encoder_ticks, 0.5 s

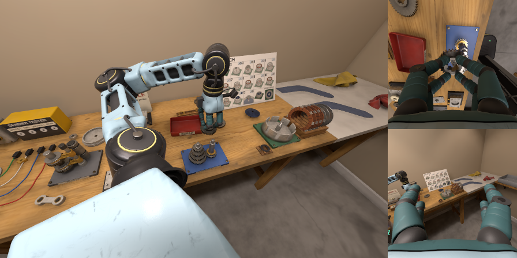R joints 17 58 58 119 -59 86 -92, 335 -338 1349, 67 74 -7, 73 -68 -9, 112, tips 19 -66 131, 19 66 131, -19 66 131, -19 -66 131. L joints 75 93 -54 132 -76 105 -61, 321 342 1060, 0 1 -100, -21 -98 -1, 9, tips 19 13 129, 19 -12 130, -19 -10 129, -19 12 130. Torso joints 693. Base. Head 59 46. Camera 93 69 1395, 36 60 -72, 86 -51 0
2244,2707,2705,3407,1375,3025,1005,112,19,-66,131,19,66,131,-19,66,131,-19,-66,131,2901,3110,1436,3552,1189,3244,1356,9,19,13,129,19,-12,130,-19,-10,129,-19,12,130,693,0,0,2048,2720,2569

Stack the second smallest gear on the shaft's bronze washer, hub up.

2244,2707,2706,3407,1376,3026,1005,112,19,-66,131,19,66,131,-19,66,131,-19,-66,131,2854,3069,1406,3599,1140,3183,1400,0,18,4,126,19,3,123,-19,4,123,-19,-3,123,693,0,0,2048,2719,2569
